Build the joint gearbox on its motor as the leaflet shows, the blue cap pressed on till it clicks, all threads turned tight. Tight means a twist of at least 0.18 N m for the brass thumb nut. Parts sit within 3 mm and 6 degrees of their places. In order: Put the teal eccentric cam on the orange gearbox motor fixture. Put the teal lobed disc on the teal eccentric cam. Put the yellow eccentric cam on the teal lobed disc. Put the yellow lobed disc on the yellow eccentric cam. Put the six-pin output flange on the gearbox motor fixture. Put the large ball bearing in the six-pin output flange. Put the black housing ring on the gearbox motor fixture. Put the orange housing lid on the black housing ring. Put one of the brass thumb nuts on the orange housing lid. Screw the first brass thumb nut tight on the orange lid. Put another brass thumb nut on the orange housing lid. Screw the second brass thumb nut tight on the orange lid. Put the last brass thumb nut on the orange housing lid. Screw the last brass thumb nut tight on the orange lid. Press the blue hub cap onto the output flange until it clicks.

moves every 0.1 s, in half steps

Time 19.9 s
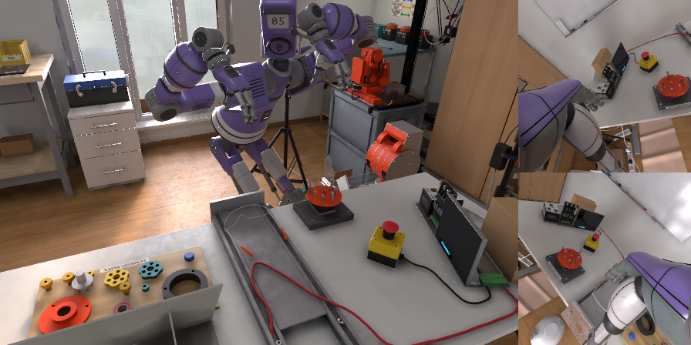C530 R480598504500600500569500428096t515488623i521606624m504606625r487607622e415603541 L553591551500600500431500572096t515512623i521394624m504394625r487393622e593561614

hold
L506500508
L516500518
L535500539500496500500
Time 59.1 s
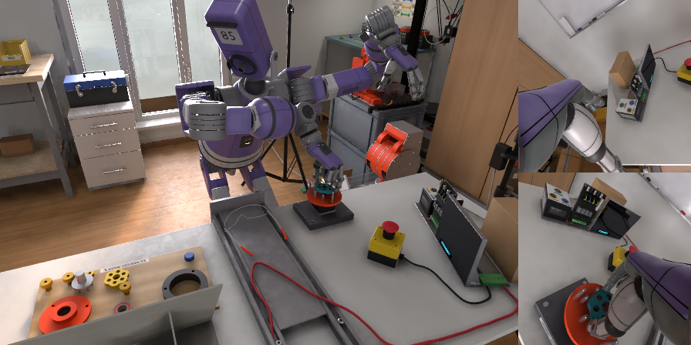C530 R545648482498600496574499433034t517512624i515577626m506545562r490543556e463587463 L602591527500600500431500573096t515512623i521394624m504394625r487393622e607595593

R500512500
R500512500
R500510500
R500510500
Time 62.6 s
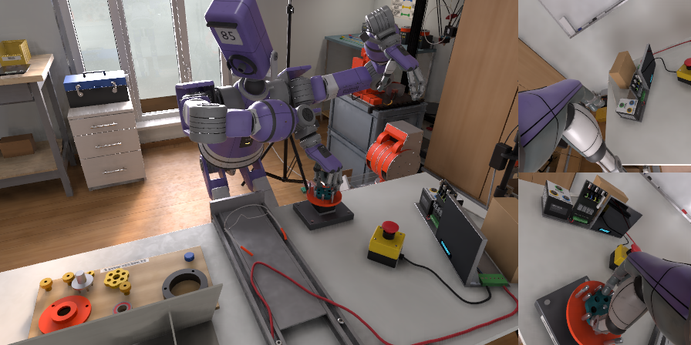C530 R544650483498600497574499433023t515520624i516571625m506544568r490540561e463589462 L602591527500600500431500573096t515512623i521394624m504394625r487393622e607595593

Rm500500497r500501497
Ri500494499m500500498r500500498
Rt500504500i500499500m500500502r500500502
Rt500499500i499504500m500500506r500499506
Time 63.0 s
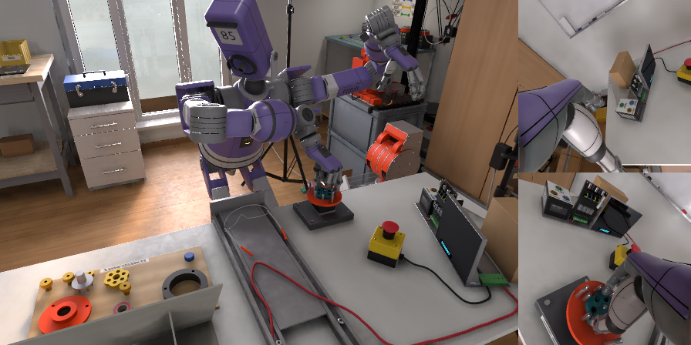C530 R544650483498600497574499433023t515520624i515571625m506544568r490540560e463589462 L602591527500600500431500573096t515512623i521394624m504394625r487393622e607595593

Rt500496500i500506500m500500506r500500507
Rm500500505
Rt500496500i500503500m500500503
Rt500497500
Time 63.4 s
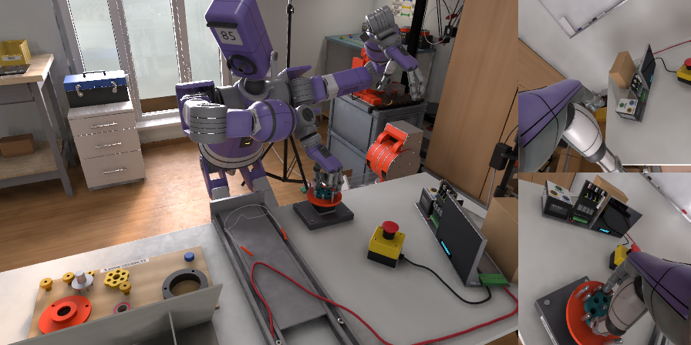C530 R545650482498600497574499433028t515517624i515577625m506543574r490540566e463589462 L602591527500600500431500573096t515512623i521394624m504394625r487393622e607595593

hold
R500494500
R500478500
R492456496t500505500i500496500
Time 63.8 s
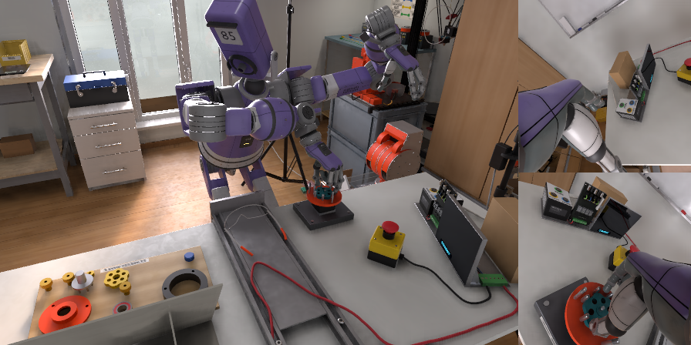C530 R544647482498600497574499433030t515515624i515577625m506543574r490540566e463588463 L602591527500600500431500573096t515512623i521394624m504394625r487393622e607595593

R474434490t500511500i500490500
R446432476500508500500t500504500i500497500e436462499
R412456462500522500500e411472496
R388482453500534500500t500502500i500497500e399486497
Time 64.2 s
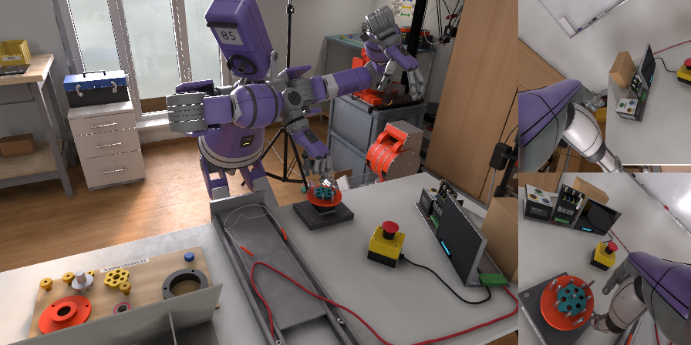C530 R531636477498600497567499426022t515521624i515573625m506543574r490540566e450581462 L602591527500600500431500573096t515512623i521394624m504394625r487393622e607595593

R380496449500540500500e394496501
R380500449500546500500e398504506
R380502449501552502500t500501500i500499500e405508511
R380502449501558502500t500504499i500496499m500500499r500500499e408508515
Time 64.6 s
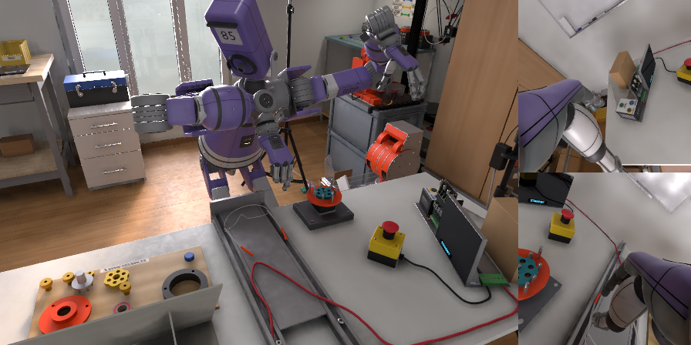C530 R506636466498600498538499408017t515524624i515568625m506543574r490540566e429582463 L602591527500600500431500573096t515512623i521394624m504394625r487393622e607595593

R378500447500562500500t500501500i500499500m499500500r500500501e410510521
R378500447500564500500t500501500i500498500m499500500r499500500e413516525
R380500449501564502500t500505499i500495499m500500499r500500499e421516528
R380502449501566502500t500499500i499500500m501500500r500500499e426516532
